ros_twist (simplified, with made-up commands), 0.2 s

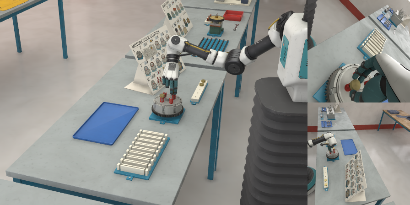R 489 -334 131, 0 0 -100, 7 100 0, 21, tips 15 25 124, 24 61 126, 6 61 126, -10 40 66, -21 39 59. Base. Camera 482 1543 1054, 5 -88 -47, -100 -6 1

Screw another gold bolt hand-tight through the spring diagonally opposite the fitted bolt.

twist: {linear: {x: 0.002, y: -0.003, z: -0.003}, angular: {x: -0.05, y: 0.01, z: -1.55}}
gripper: {position: 0.017}
thumb: {thumb_x: 0.000, thumb_y: 0.000, thumb_z: 0.000}
index: {index_x: 0.000, index_y: -0.021, index_z: 0.003}
middle: {middle_x: 0.000, middle_y: 0.000, middle_z: 0.000}
ring: {ring_x: 0.000, ring_y: 0.000, ring_z: 0.000}
little: {little_x: 0.000, little_y: 0.000, little_z: 0.000}
cmd_vel: {linear: {x: 0.000, y: 0.000}, angular: {z: 0.00}}
